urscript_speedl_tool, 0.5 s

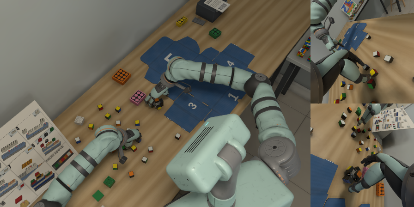R 3 1117 733, 2 98 22, -89 12 -45, 72, tips 12 -3 104, 20 82 106, 5 82 105. L -94 1125 534, -4 100 5, -72 0 -69, 19, tips 12 -18 104, 13 -61 106, 5 -37 62. Base. Camera 1185, -1 84 54, 100 1 0

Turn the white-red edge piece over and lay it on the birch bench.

speedl(in_tool([0.013, 0.003, -0.021, -0.10, -0.96, 0.21]), a=5) # right
rq_move(30) # right
set_thumb([0.001, -0.003, -0.001]) # right
set_index([0.000, -0.002, 0.000]) # right
set_middle([0.000, 0.000, 0.000]) # right
speedl(in_tool([0.001, -0.001, 0.000, 0.00, 0.00, 0.00]), a=5) # left
rq_move(197) # left
set_thumb([0.000, 0.000, 0.000]) # left
set_index([0.000, 0.000, 0.000]) # left
set_middle([0.000, 0.000, 0.000]) # left
set_base([0.000, 0.000, 0.000])
